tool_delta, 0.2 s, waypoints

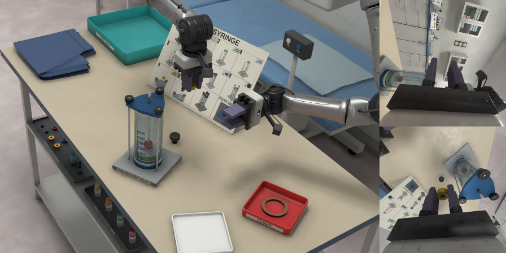R 61 886 1405, 0 100 0, -85 0 -53, 23. L 169 932 1308, -77 0 -64, 0 -100 0, 26. Base. Camera 1191, 4 59 80, 100 -6 0

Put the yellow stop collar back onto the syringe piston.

R471547492500500500489 L500500500 B500500500
